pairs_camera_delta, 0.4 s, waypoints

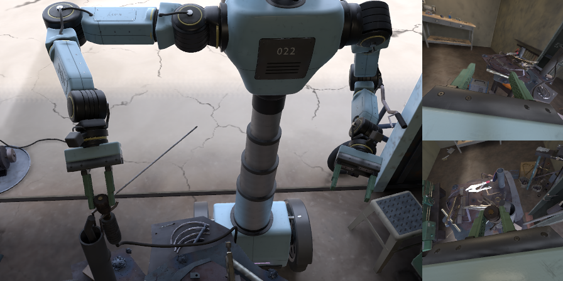R -233 131 797, 16 99 -4, -98 16 -13, 30. L 360 130 966, -41 74 -54, -91 -31 27, 75. Camera 989, 0 -68 -73

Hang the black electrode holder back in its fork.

R: position x=+0 y=+3 z=+3 rotation rx=+0.2 ry=+0.0 rz=+0.1 grip=+20 | L: position x=+0 y=+0 z=+0
